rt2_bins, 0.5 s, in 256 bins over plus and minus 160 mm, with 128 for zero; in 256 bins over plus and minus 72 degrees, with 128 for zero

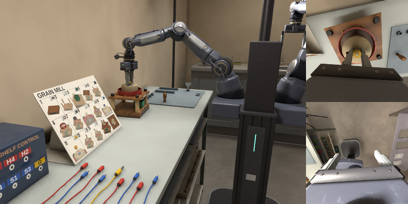R 402 -189 399, 0 0 -100, 0 -100 0, 110. L -103 722 190, 0 0 -100, 97 -23 0, 26. Base. Camera -1453 73 474, 90 33 -27, 35 -94 0

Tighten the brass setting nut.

0 128 128 128 128 128 128 0 128 128 128 128 128 30 219 128 128 128
